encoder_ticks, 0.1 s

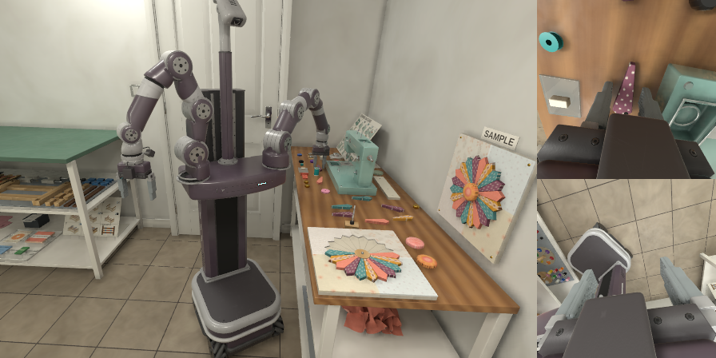R joints 81 -13 25 135 0 32 -48, 91 -392 128, 1 0 -100, -56 -83 0, 94. L joints 116 40 20 79 0 41 34, -142 601 20, 0 -1 -100, 50 86 -1, 40. Torso joints 614. Base. Camera 1099 -420 576, -81 44 -38, 47 88 3
2972,1900,2331,3589,2053,2417,1505,94,3367,2504,2279,2949,2043,2512,2437,40,614,0,0,2048

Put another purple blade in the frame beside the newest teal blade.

2972,1899,2331,3589,2053,2417,1505,94,3369,2501,2281,2952,2045,2506,2434,19,614,0,0,2048
